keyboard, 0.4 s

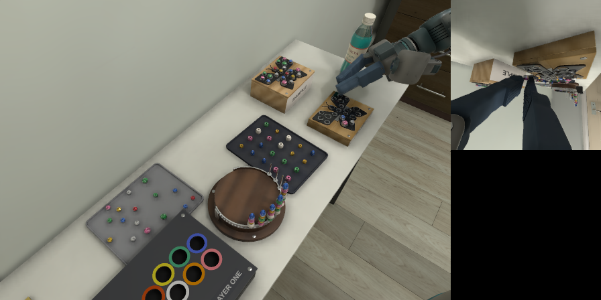R 291 504 608, -84 51 -19, 13 -15 -98, 7. Base. Camera 565, 0 78 63, 100 0 0

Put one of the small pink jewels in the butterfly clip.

> f8
